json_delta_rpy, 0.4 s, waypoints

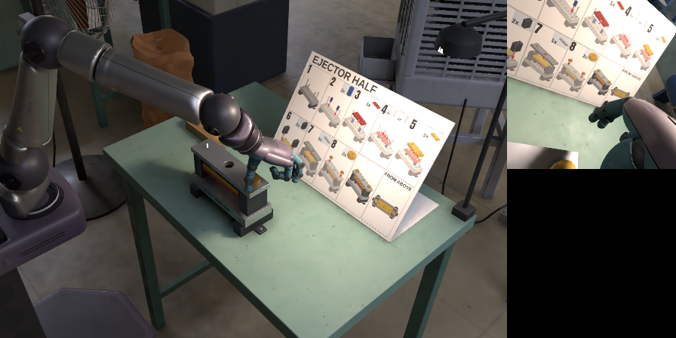R 448 -420 144, 0 1 -100, 93 -37 0, 92, tips 9 -8 123, 24 99 125, 6 99 125, -10 40 66, -21 39 59. Base. Camera -164 -1069 918, 50 58 -64, 76 -65 0

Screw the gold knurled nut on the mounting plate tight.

{"arm": {"position": {"x": -25.9, "y": 31.6, "z": 4.8}, "rotation": {"roll": 2.0, "pitch": -1.5, "yaw": -0.1}, "grip": 0.94, "thumb": {"thumb_x": 5.7, "thumb_y": 1.3, "thumb_z": 0.9}, "index": {"index_x": 0.0, "index_y": 0.2, "index_z": 0.0}, "middle": {"middle_x": -0.5, "middle_y": -0.1, "middle_z": -0.1}, "ring": {"ring_x": -0.1, "ring_y": -0.6, "ring_z": -0.6}, "little": {"little_x": 0.3, "little_y": 0.0, "little_z": 0.0}}, "base": {"forward": 0.2, "left": -0.1, "turn_left": 0.0}}
